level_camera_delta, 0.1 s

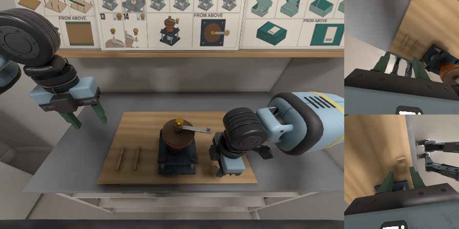R 155 422 167, 0 100 0, 0 0 -100, 44. L -232 263 229, 1 100 0, 97 -1 25, 60. Base. Head 0 46. Camera 1349, 0 72 70, 100 0 0

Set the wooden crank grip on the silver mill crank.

R500500500500500500500 L500500500500500500500 B500500500 E500499
